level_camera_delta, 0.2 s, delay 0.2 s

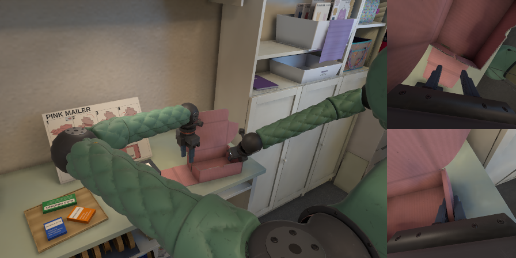R 218 751 1078, -24 78 58, 92 0 38, 13. L 1 683 976, 2 100 -2, 61 -3 -79, 45. Base. Camera 782, 2 49 87, 100 -4 0

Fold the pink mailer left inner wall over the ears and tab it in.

R508500501501508500495 L473502509500473499511 B500500500
